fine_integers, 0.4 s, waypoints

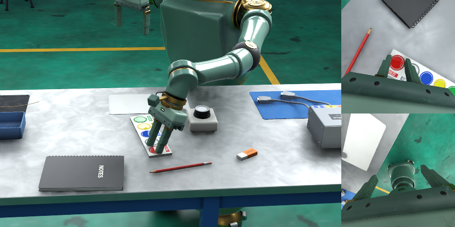R 462 -39 200, 0 0 -100, 0 -100 0, 110. L 777 333 24, 39 -12 -91, -29 -96 0, 34. Camera 1820 1204 839, -70 -55 -46, -63 78 3
46234,-3921,20022,31410,15,-27,11000,77660,33266,2363,29760,-4457,6323,3443

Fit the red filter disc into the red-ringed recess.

46217,-3921,20025,31411,16,-15,11000,77589,33142,2823,29762,-4483,6322,3443
